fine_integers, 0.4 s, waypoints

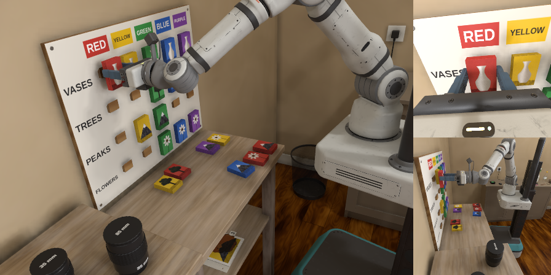R 599 551 1194, 98 19 -1, 19 -98 0, 55. Camera -200 1028 1436, 62 -63 -47, -74 -66 -9
59853,55052,119395,-21304,-2096,-21078,5540

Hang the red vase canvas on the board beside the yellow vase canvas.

60120,55193,119663,-21158,-1974,-21362,5442
